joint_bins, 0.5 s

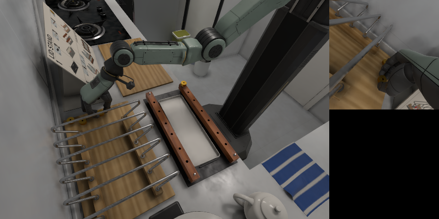R joints 6 40 57 6 -61 -10, 833 -45 33, 0 0 -100, 100 5 0, 17, tips 19 37 148, 31 74 150, 8 73 150, -13 50 69. Torso joints 625. Base. Camera 834 435 620, -33 -52 -79, -89 44 9

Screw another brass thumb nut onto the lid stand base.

131 118 164 136 100 116 5 129 129 127 128 128 128 128 128 128 128 130 127 128 128 128 128
